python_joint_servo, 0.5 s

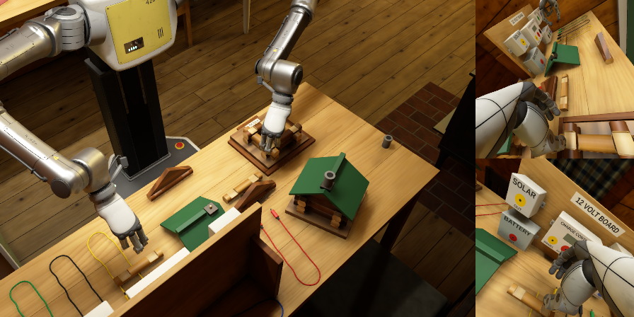R joints 94 83 -113 92 -96 31 -142, 655 -415 156, 0 0 -100, 100 -2 0, 37, tips 14 24 134, 26 77 136, 7 77 135, -11 43 71. L joints 77 59 -88 115 74 -40 16, 614 118 102, -4 7 -100, -49 87 8, 37, tips 14 -25 134, 25 -77 136, 7 -77 135, -11 -44 71. Torso joints 729. Base. Camera 1281 -606 1194, -48 42 -77, 66 75 0
right.servo_j([1.646, 1.445, -1.965, 1.610, -1.679, 0.549, -2.474])
right.gripper.move(0.037)
right.move_thumb(0.014, 0.024, 0.134)
right.move_index(0.026, 0.077, 0.136)
right.move_middle(0.007, 0.077, 0.135)
right.move_ring(-0.011, 0.043, 0.071)
left.servo_j([1.337, 1.031, -1.535, 1.999, 1.293, -0.691, 0.287])
left.gripper.move(0.037)
left.move_thumb(0.014, -0.025, 0.134)
left.move_index(0.025, -0.077, 0.136)
left.move_middle(0.007, -0.077, 0.135)
left.move_ring(-0.011, -0.044, 0.071)
torso.move(0.729)
base.move(0.000, 0.000, 0.000)

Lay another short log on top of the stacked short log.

right.move_thumb(0.014, 0.023, 0.134)
right.move_ring(-0.011, 0.044, 0.070)
left.servo_j([1.397, 0.915, -1.498, 1.839, 1.699, -0.787, -0.321])
left.move_thumb(0.014, -0.024, 0.135)
left.move_index(0.025, -0.078, 0.136)
left.move_middle(0.006, -0.078, 0.135)
